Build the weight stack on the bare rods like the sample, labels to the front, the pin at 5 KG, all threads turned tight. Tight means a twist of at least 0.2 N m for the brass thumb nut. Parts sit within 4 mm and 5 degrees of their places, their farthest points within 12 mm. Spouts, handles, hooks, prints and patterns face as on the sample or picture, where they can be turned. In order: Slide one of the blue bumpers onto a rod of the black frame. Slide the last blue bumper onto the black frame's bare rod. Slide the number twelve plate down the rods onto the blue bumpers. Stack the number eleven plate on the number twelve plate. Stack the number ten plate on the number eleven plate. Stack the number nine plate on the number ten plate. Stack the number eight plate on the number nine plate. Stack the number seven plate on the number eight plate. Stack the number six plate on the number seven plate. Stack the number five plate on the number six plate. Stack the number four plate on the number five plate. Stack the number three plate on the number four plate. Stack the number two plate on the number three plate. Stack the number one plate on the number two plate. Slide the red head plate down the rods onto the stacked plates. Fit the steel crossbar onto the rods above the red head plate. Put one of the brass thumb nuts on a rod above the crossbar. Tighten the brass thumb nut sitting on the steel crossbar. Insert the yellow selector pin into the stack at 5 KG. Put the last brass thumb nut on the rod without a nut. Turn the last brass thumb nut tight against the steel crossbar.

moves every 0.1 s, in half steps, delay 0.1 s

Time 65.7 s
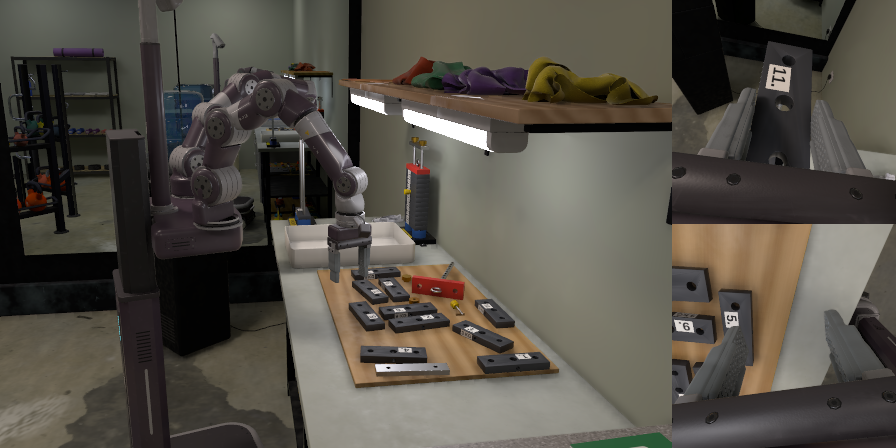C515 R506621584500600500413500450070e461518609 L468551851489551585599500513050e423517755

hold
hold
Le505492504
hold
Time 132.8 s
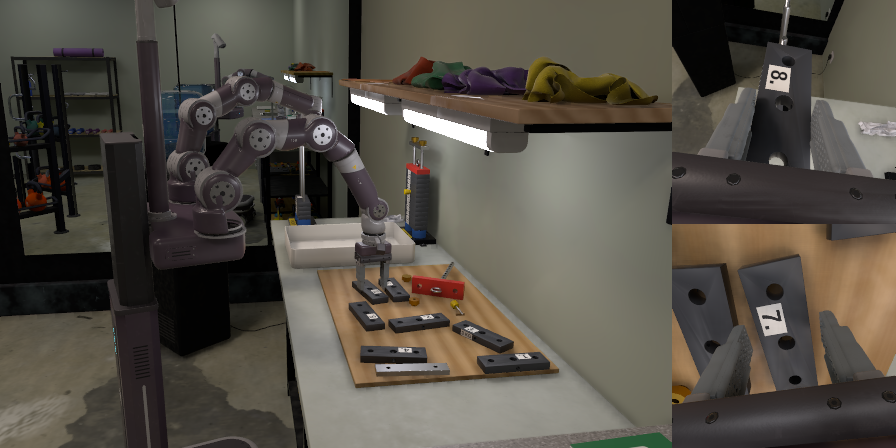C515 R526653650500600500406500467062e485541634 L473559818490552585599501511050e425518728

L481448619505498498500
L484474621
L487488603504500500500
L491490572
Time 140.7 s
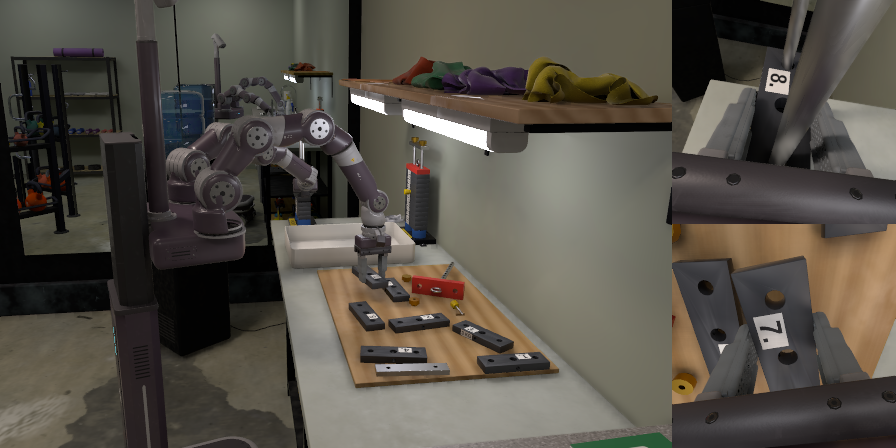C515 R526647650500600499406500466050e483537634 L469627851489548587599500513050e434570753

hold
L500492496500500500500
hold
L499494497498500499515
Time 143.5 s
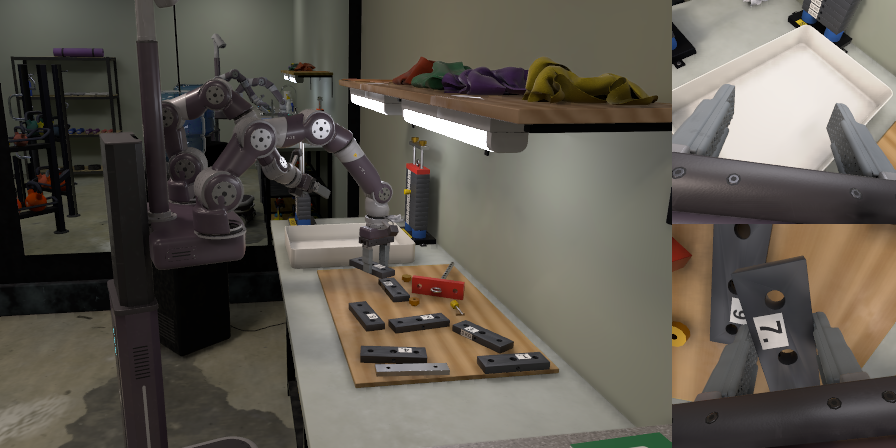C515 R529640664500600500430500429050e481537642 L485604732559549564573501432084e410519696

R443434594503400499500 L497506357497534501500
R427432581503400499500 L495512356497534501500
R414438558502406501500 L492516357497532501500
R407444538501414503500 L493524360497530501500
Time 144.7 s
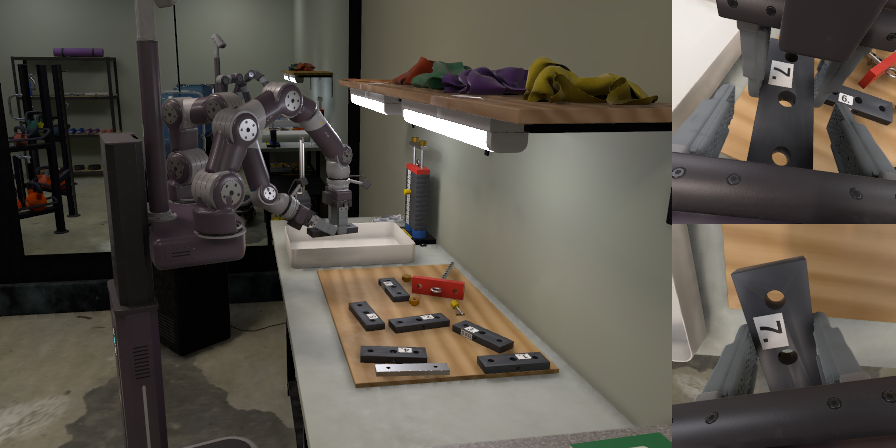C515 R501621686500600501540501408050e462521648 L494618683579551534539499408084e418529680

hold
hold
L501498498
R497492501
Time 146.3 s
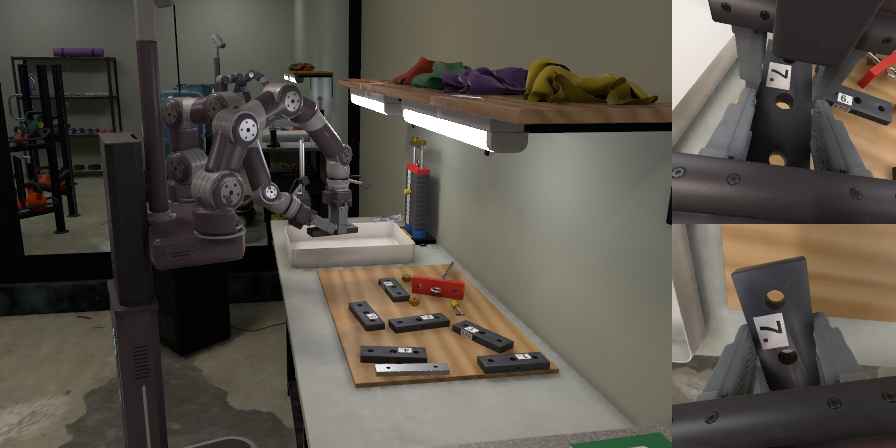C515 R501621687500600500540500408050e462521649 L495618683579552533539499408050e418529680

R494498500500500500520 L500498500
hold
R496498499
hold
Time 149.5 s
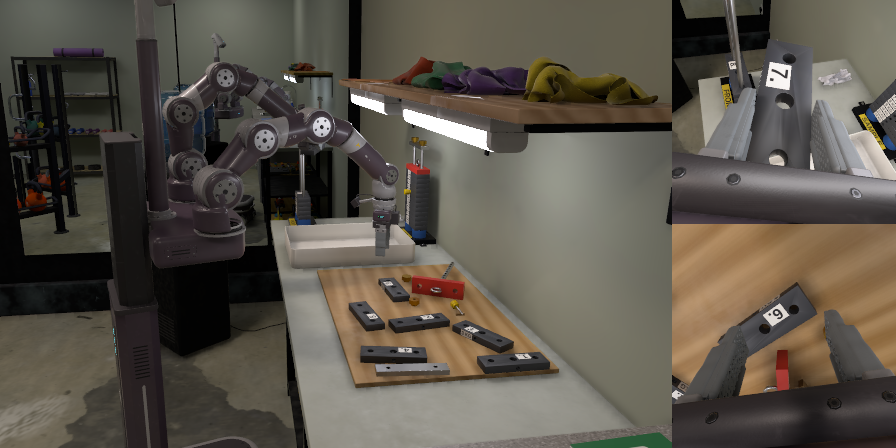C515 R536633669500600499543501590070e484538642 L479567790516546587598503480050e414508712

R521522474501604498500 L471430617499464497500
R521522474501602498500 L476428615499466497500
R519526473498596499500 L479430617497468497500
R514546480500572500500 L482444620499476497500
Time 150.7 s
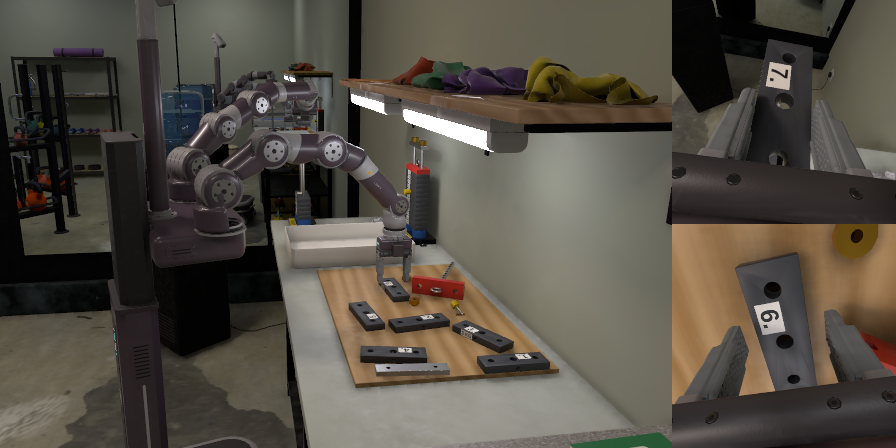C515 R542653662501600499598500519070e491553640 L469551851489551585599500513050e430530749

hold
hold
hold
L497490492
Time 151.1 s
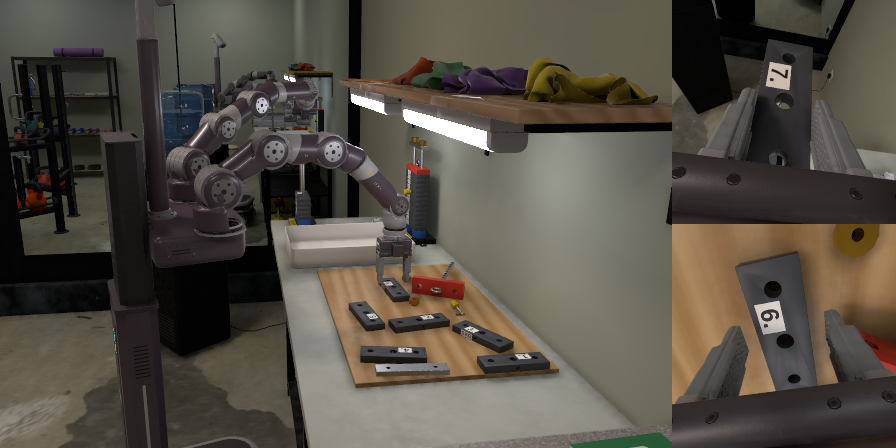C515 R542653663500600499598500519070e491553641 L469551851489551585599500513050e430531749

R498496495 L497490490
L497490490504500500500
hold
hold
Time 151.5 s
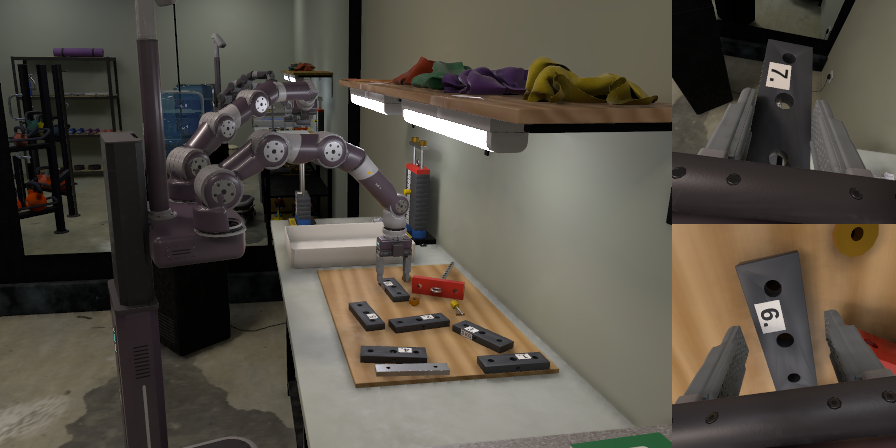C515 R542652662501600499598500519070e491553640 L469550850489550586599500513050e430530748

hold
R497512497 L497514492e506520502
R495524496502498501500 L497536490500500500500e502518501
R495528496 L497552490
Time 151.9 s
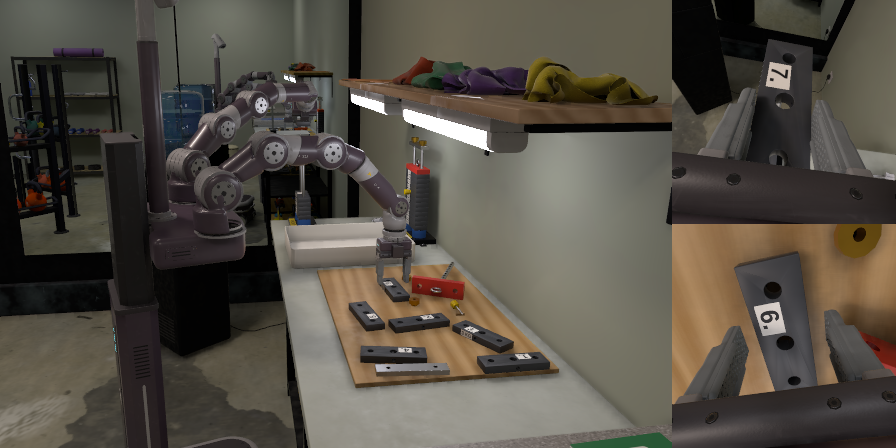C515 R542655662500600500598500519070e491555640 L469556850489551585599500513050e430532748

R499522497 L498546495
R497516497 L497548492
L497534492
L497516492
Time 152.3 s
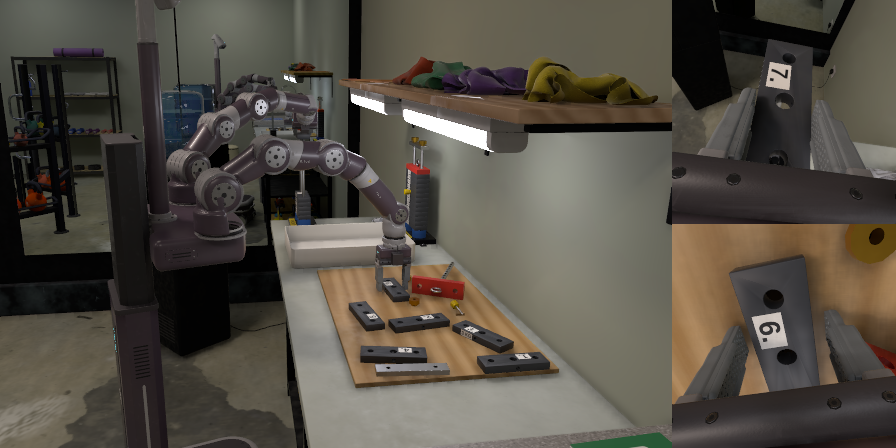C515 R542659662500600500598500519070e492558641 L469567850489551585599500513050e429532748

hold
hold
hold
hold
hold
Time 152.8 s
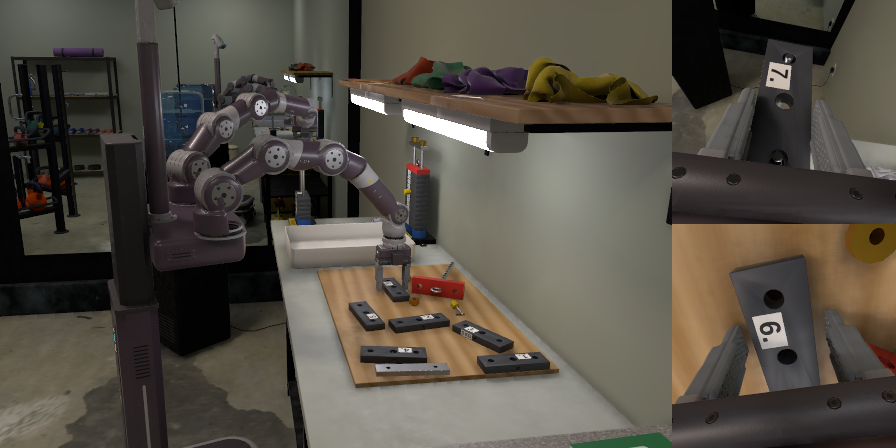C515 R542659662500600500598500519070e492558641 L469567850489552585599500513050e429532748

hold
L498490495
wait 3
R497498497500498500460
R497498497500498500460 L498490493504500500500
R499498497500500500460
R499498497500500500490
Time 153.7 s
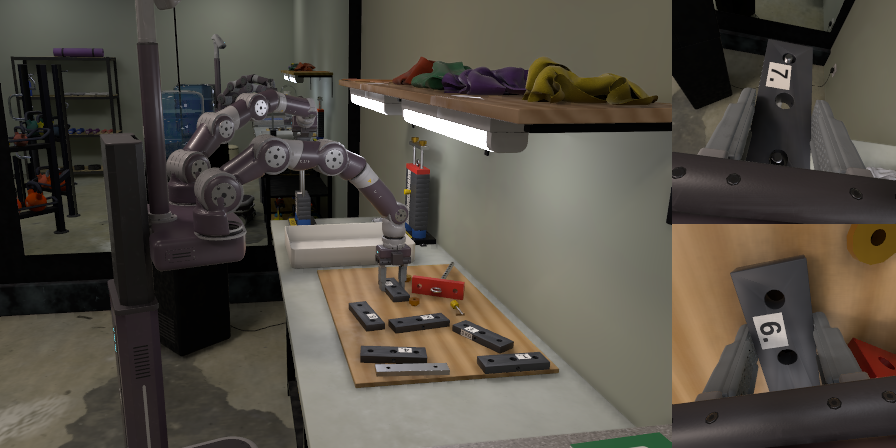C515 R542659662500600500598500520050e492558641 L469567850489551585599500513050e429532748

R499498497500500500490
R499498497500500500490
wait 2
L498492495
hold
R499484497
R499462497
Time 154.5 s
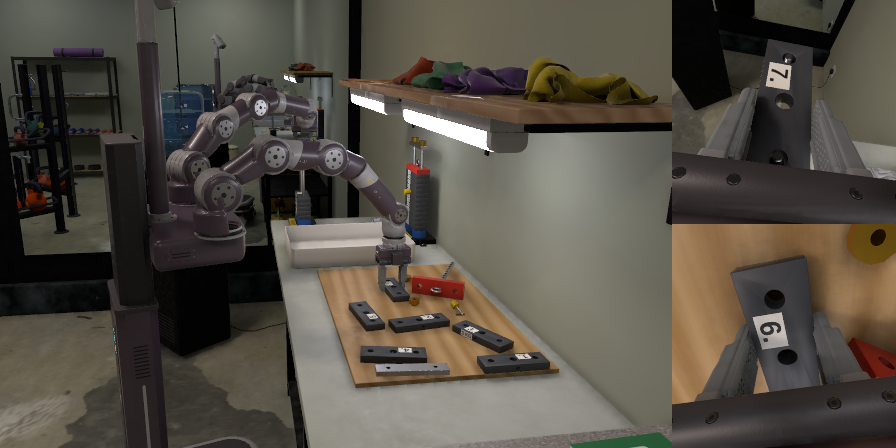C515 R542659662500600500598500520050e492558641 L469567850489551585599500513050e429532748

R501442498
R497430497
R495444496
R500468496
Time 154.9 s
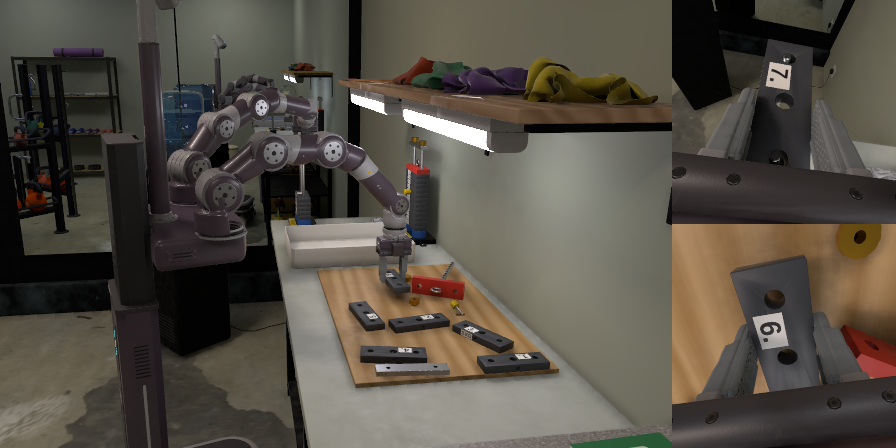C515 R542649663500600500598500520050e490549640 L469567850489551585599500513050e429532748

R500490496500500500500
hold
hold
hold
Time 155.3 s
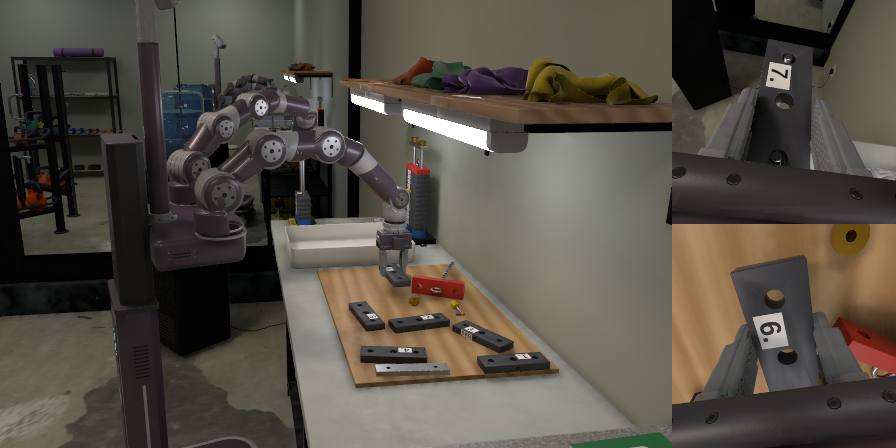C515 R542647663500600500598500520050e490549640 L469567850489551585599500513050e429532748

R495490496
R495490496
R496490494498500499500
hold
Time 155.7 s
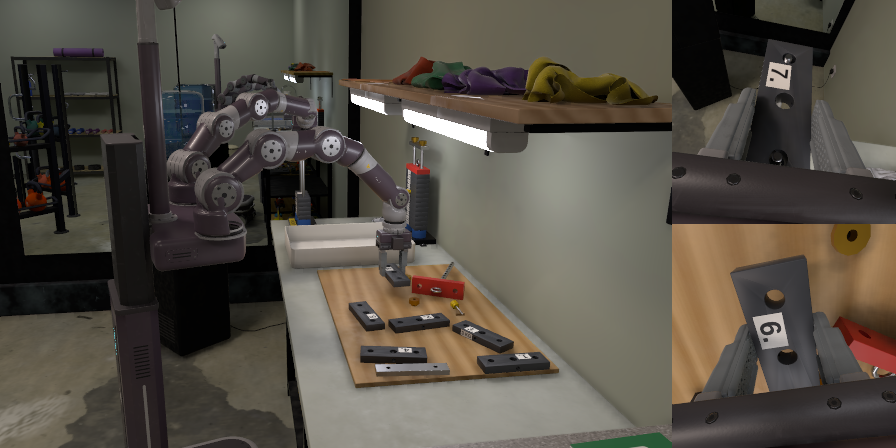C515 R542647662500600500598500520050e490549640 L469567850489551585599500513050e429532748

hold
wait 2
L495494496
L494498498
L495502496
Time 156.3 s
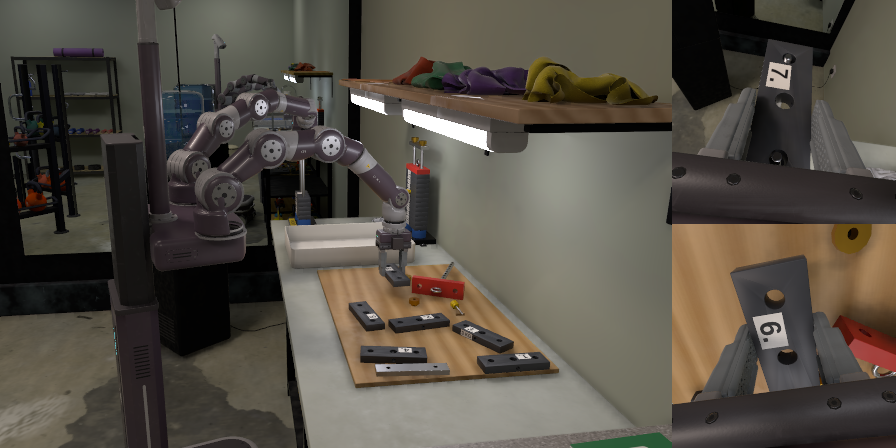C515 R542647662500600500598500520050e490549640 L469568850489551585599500513050e429532748

L498502495
L498500493
L498500495
L496496494
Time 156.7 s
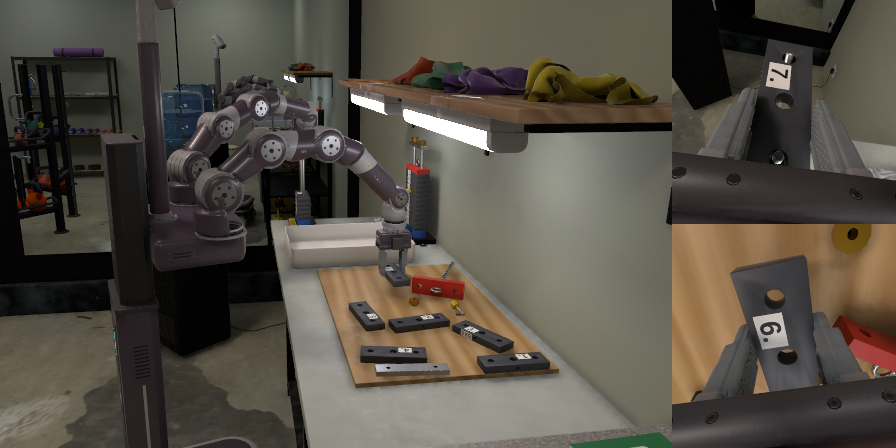C515 R542647662500600500598500520050e490549640 L469570850489551585599500513050e429533748

hold
hold
hold
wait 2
L498512495
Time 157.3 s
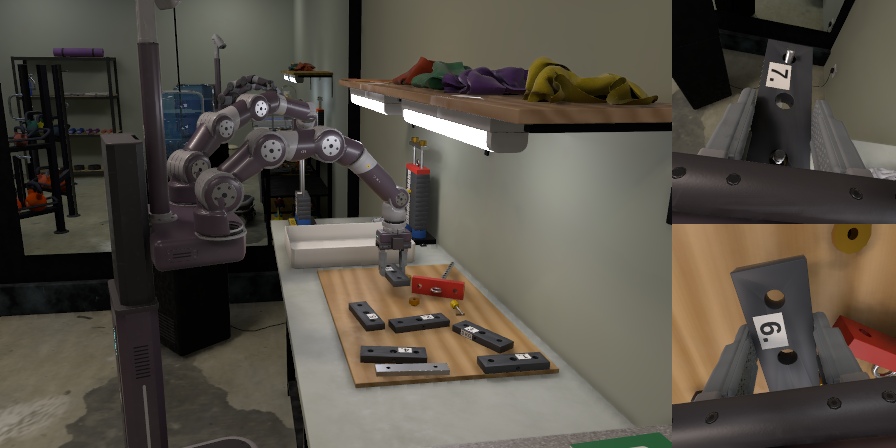C515 R542647662500600500598500520050e490549640 L469570850489551585599500513050e429533748

L498540495
L498574493
L498596493
L498614493
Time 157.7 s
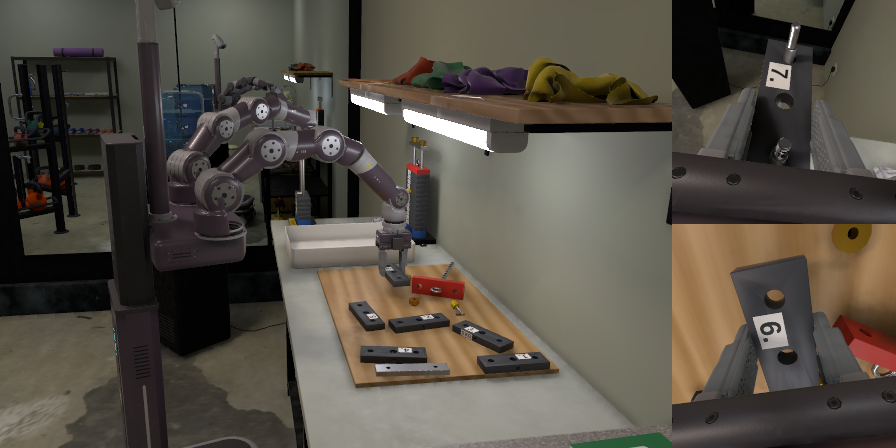C515 R542647662500600500598500520050e490549640 L469583850489551585599500513050e431539750

L500620494
L500618494502502501500
L501608492
L501584492
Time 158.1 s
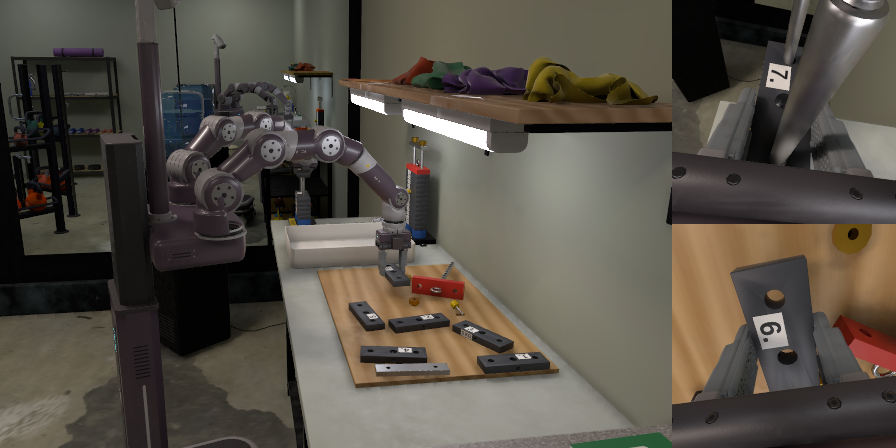C515 R542647662500600500598500520050e490549640 L469609850489551586599500513050e434554753

L501558492
L500534494
L500522494
hold
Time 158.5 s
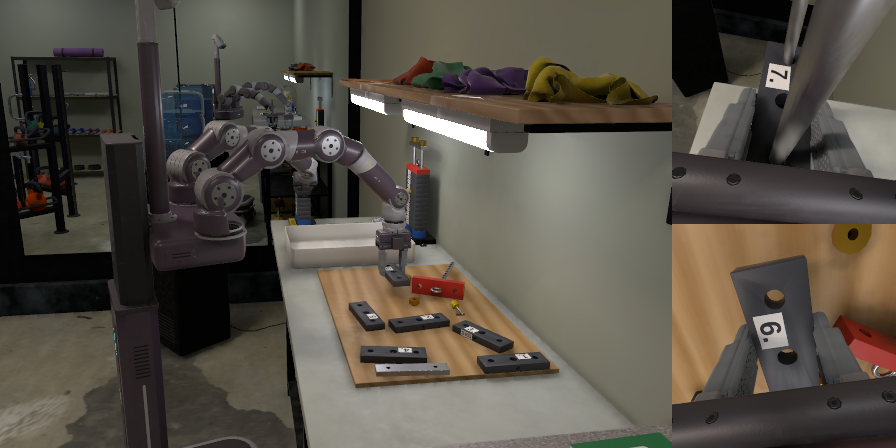C515 R542647662500600500598500520050e490549640 L469623850489551585599501513050e435561754

L500498494
hold
hold
L498494495502500501500
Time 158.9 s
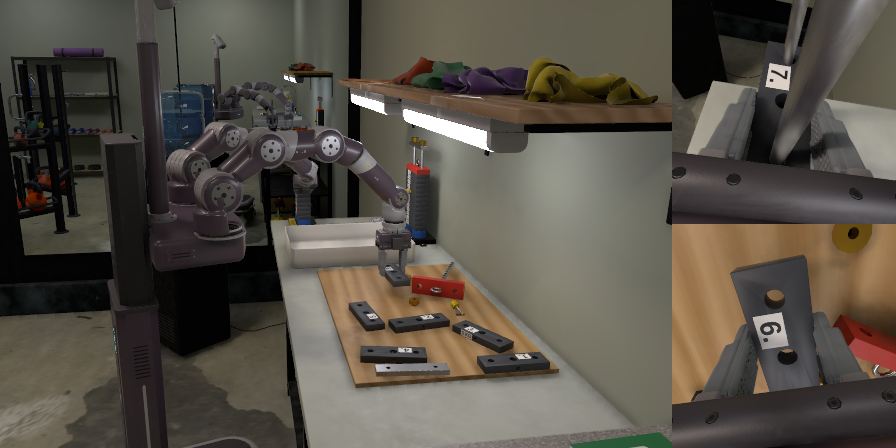C515 R542647662500600500598500520050e490549640 L469624850489549586599500513050e435562754

hold
hold
hold
R494484500500484500500 L500496496496500499515
R488474504500464500500
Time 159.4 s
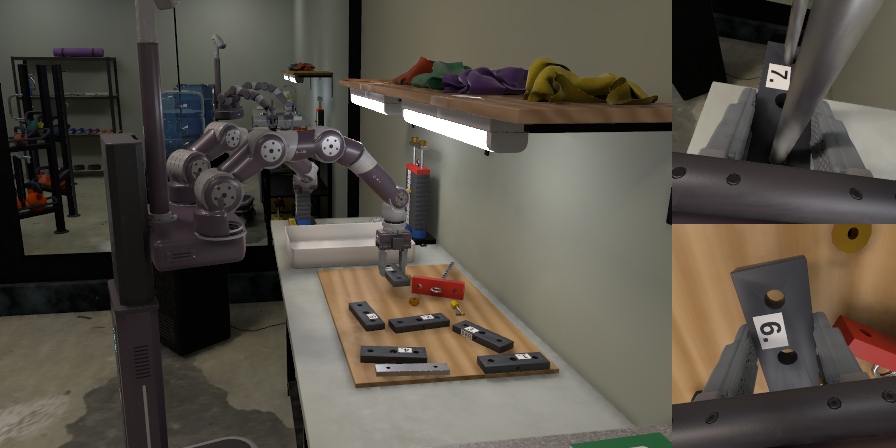C515 R542647662500600500598500520050e490549640 L469624850489549587599500513050e435562754

R482460508500442500500 L498500495496500500500
R474454511500424500500 L497498492
R473448515500412500500 L497492475
R470450516500406500500 L501484449
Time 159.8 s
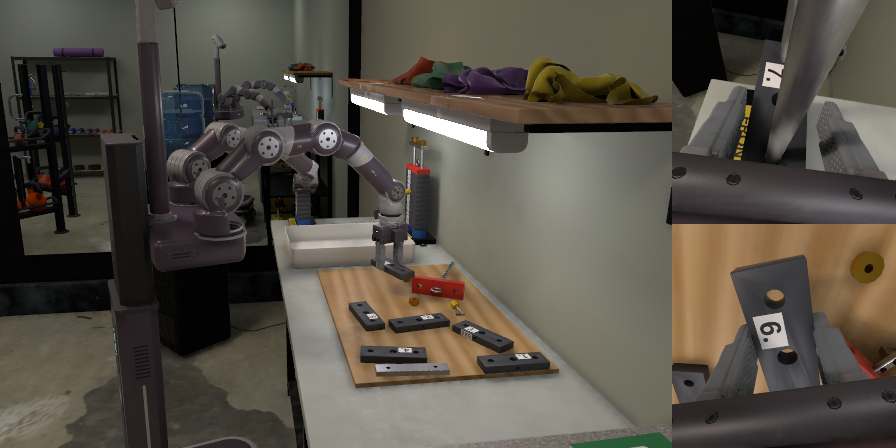C515 R538640664500600500577500564050e485541640 L470623849489551585599500512065e435560753

R471454514500404500500 L507476417
R471458512500404500500 L511468390500502500519
R471460512500404500500 L513458376500512500500
R470462516500402500500 L514450372499522502500
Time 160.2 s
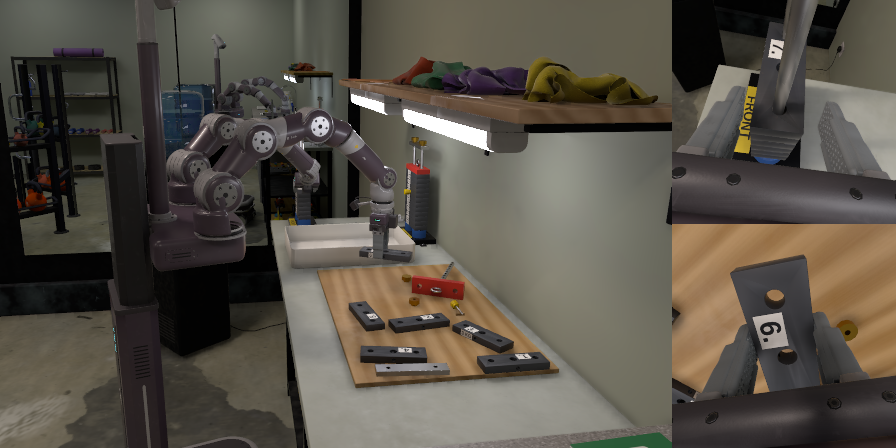C515 R532632668500600500516500599050e480534642 L472618831491551586599500510084e435546741

R470464516500402500500 L514450372499530502500
R470466516501402498500 L517454371499534502500
R471470514501404498500 L518462367497538501500
R472472517500404500500 L517470365498538499500
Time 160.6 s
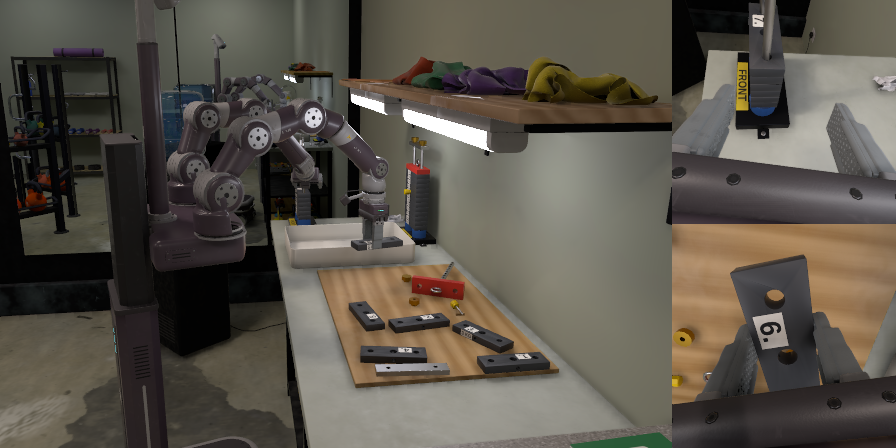C515 R525626672500600500445500584050e475529643 L477608804511550586599501487084e426531723

R472472517500402500500 L516476362498536499500
R472474517503404499500 L516482362499536502500
R470476516503404499500e487490501 L514486361499536502500e470462445
R470478516502404501500e481488503 L513488359498536499500
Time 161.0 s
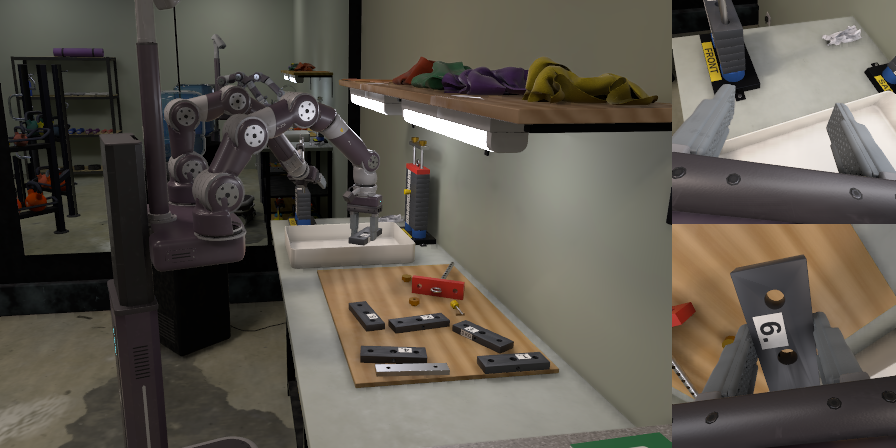C515 R519622675500600499403500526050e471526644 L481604775533550580592501461084e417522709

R472480517502402501500e483486504 L511492358498536499500
R471484514502404501500 L509496359498534499500
R470484516503404499500 L508500357497534501500
R470486516503402499500 L506502356497534501500
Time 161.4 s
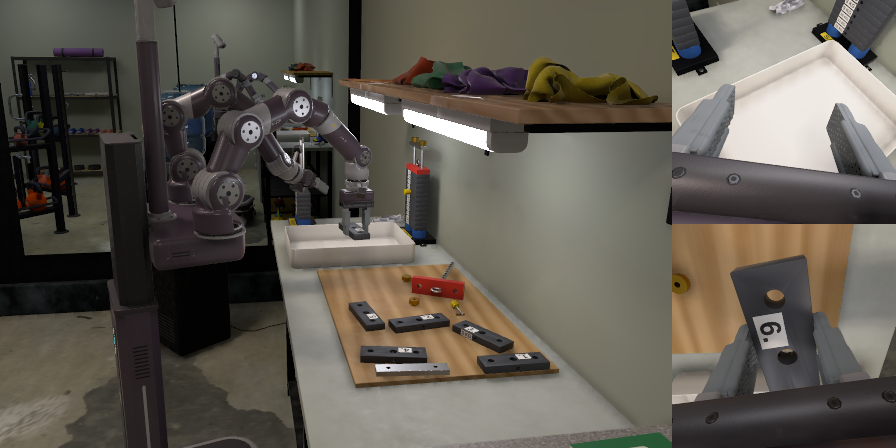C515 R514620678499600499407499463050e468524645 L483602749550550570581500442084e412519702

R470488516502402501500 L503506357498534499500
R470492516502404501500 L500508358498534499500
R470494516504404501500 L499514357497534501500
R470498516501404503500 L495518356497532501500
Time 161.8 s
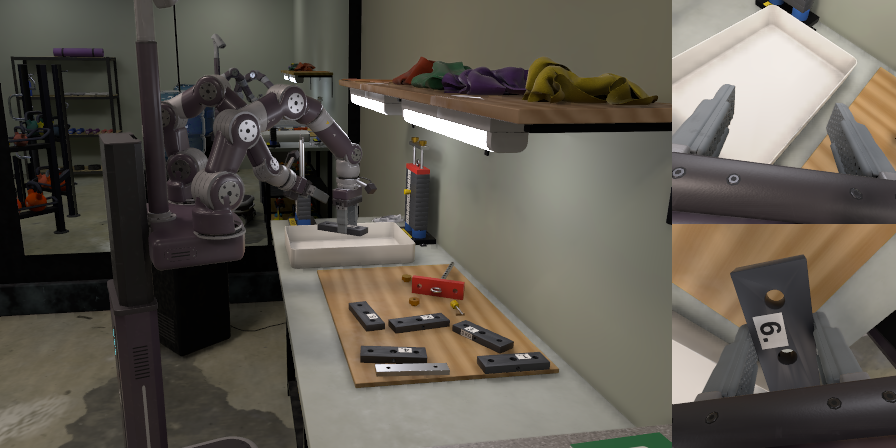C515 R507619682501600499464500407050e464522646 L485604715567551554563500422084e408517691

R473502515501410503500 L492522357497532501500
R475504514504420501500 L496528365497532501500
R479502509504440501500 L513544397497526501500
R484498507502460501500 L532552435498518499500
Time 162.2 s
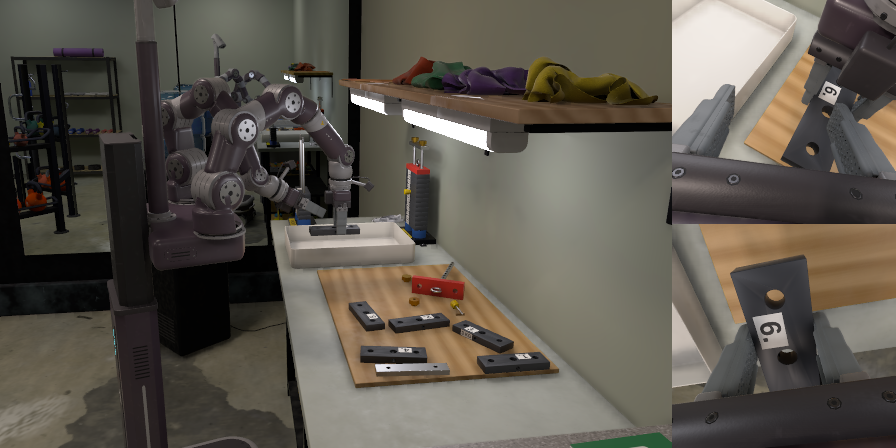C515 R502621686500600500527500404050e462522648 L485609687577552538545499411084e411522682

R492494503499480502500 L540548475498510499500
R496494500499494502500 L535536499
L519520507
R496492499500500500500 L503504503500502500500
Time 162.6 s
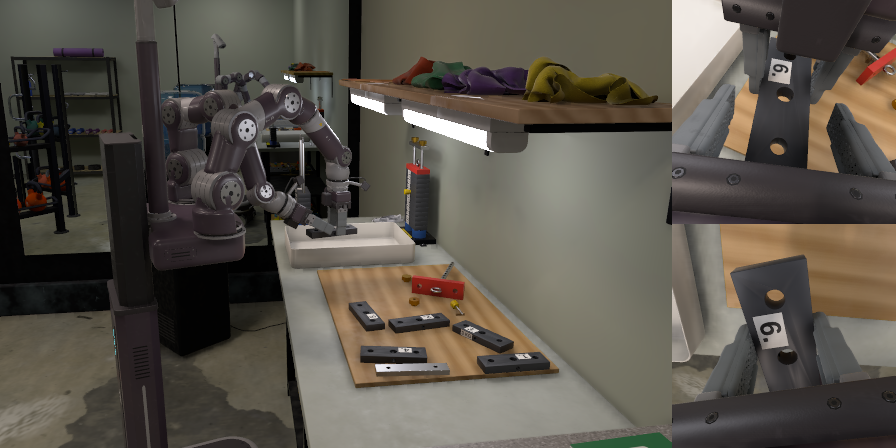C515 R501622686500600500539501408050e462522648 L493619682579552533540498408084e418529679

hold
hold
hold
L498500499
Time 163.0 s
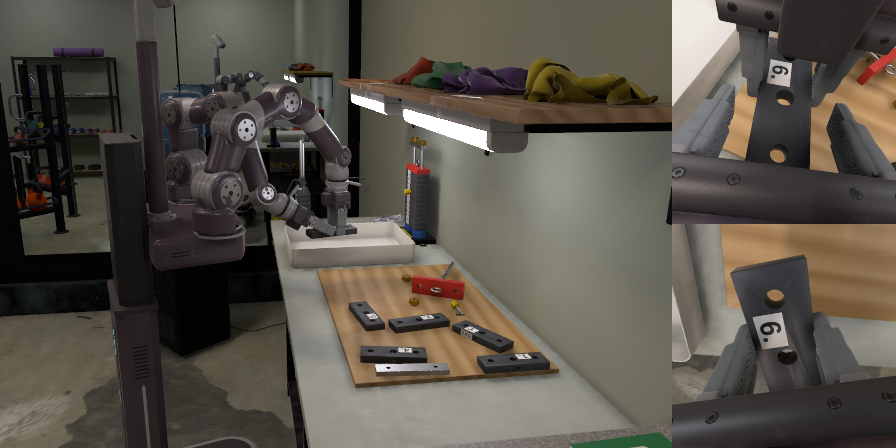C515 R500622686500600500539500408050e461522648 L493619683579552533539498408084e418529680

R499494502
R499494502 L497502501
hold
R497492501 L497500501
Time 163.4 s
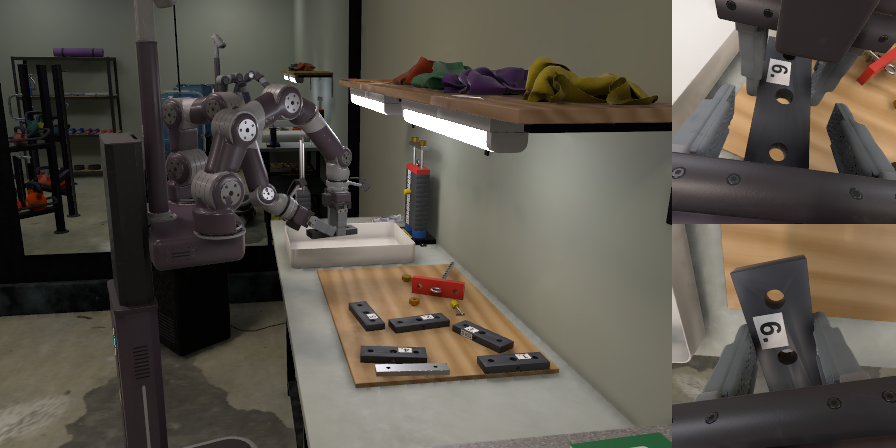C515 R501622686500600500539500408050e462522648 L493620683579552533539499408084e418529680

hold
hold
L506498502500500500482
L511498504503500499460
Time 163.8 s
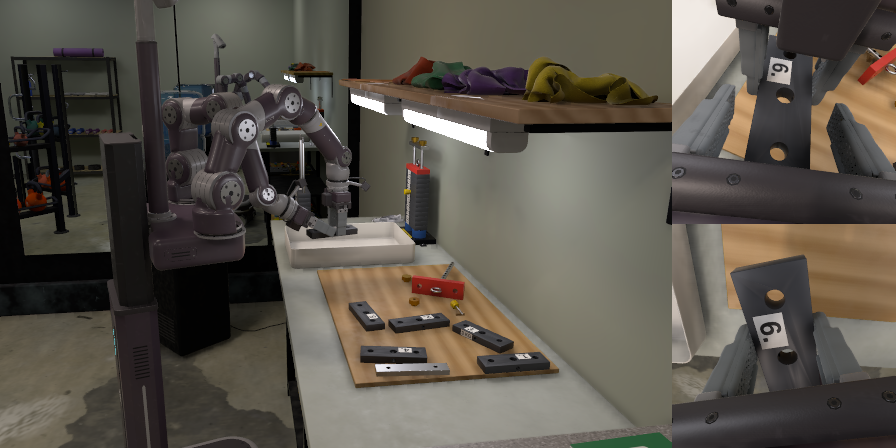C515 R501622687500600500539500408050e462522648 L494620683579552533539498408072e419529680

L507498503503500499460
R496492499499500502500 L502498501501502498460
L500496500500500500490
L500498500500500500490
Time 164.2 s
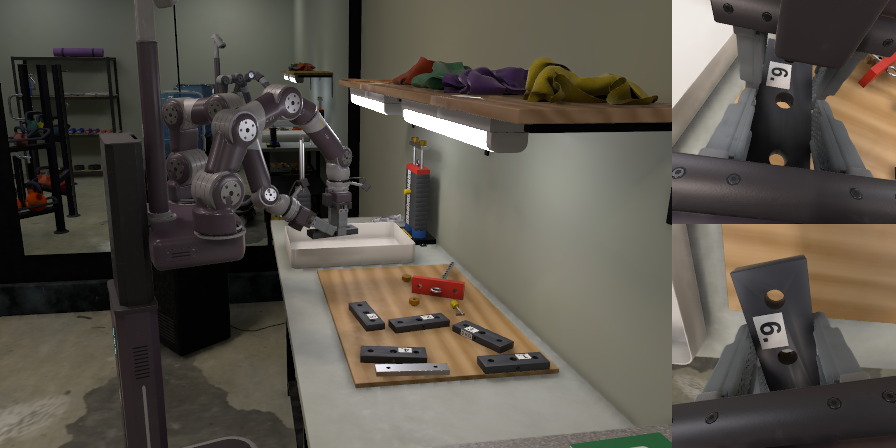C515 R501622687500600501539501408050e462522648 L495620684579551533539499408050e419530680

L500498500501500498490
hold
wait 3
R498492499500500500500
hold
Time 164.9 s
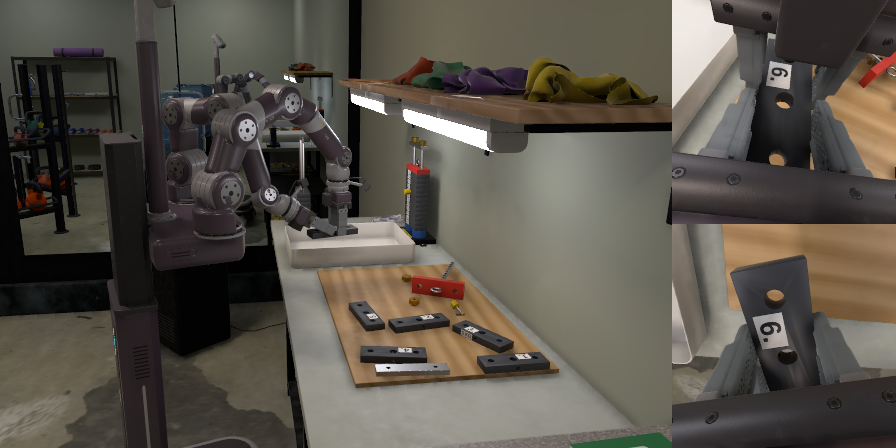C515 R501622687500600501539501408050e462522648 L495620684579551533539499408050e419530680

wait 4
R498492499
hold
hold
R496498499500500500520
R493498497
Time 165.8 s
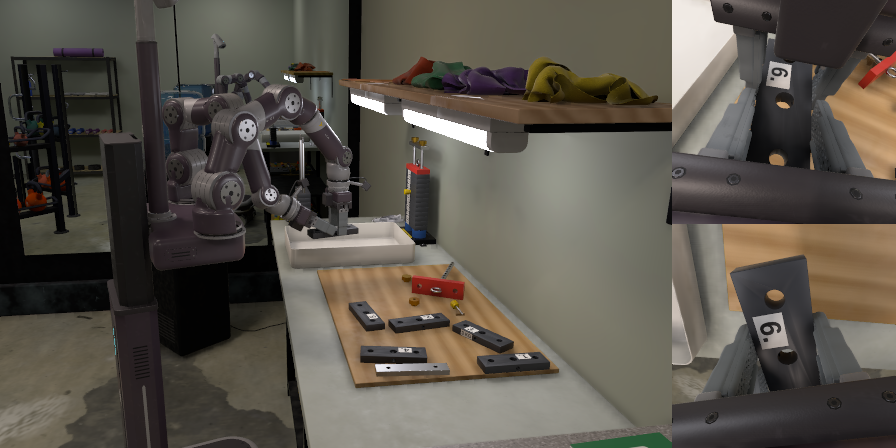C515 R502622687500600501539501408050e462522648 L495620684580551533539499408050e419530680

R493496497499498502500
hold
hold
hold
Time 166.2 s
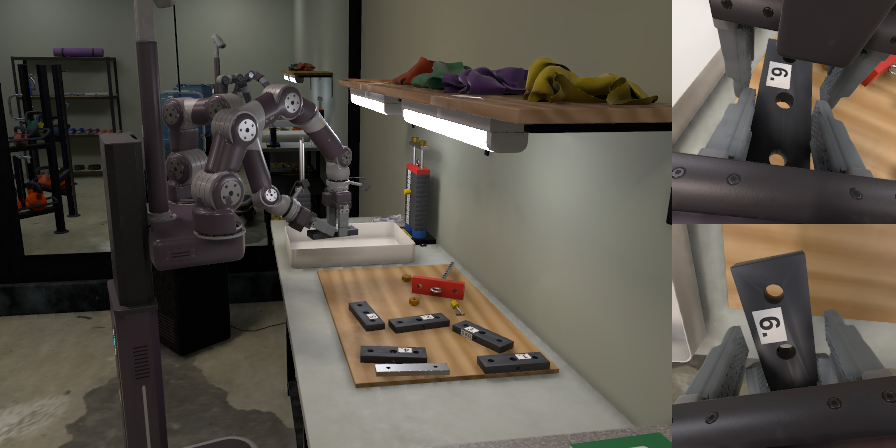C515 R501622687500600501540501408070e462522648 L495620684579552533539499408050e420530680

R502486501
R509466504 L496490500501500498500
R519446495500510500500 L490484504501498498500
R528432472500524500500 L482474512501496496500
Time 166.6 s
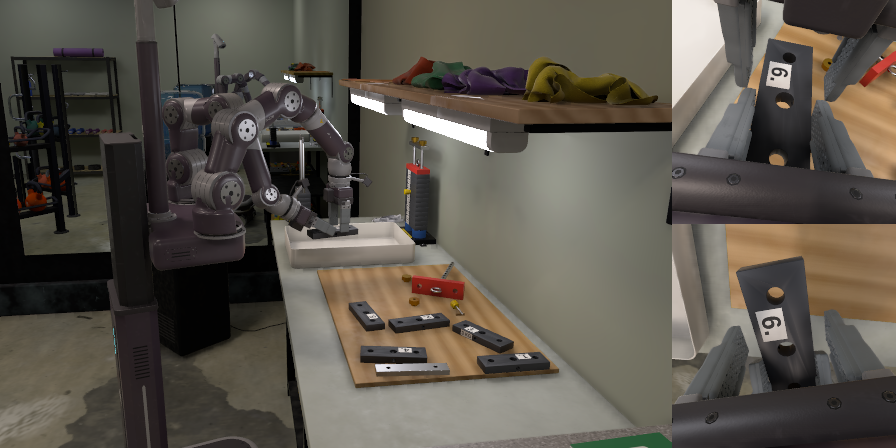C515 R504616687500600501538501407070e462520647 L494619684579552533540499408050e419529680

R530440436498544499500 L483460538504490495500
R524466397498562499500 L492446579505480493500
R519494376498574499500e497486464 L499436610506474491500e500460537
R517514371498578499500 L500432625507470492500
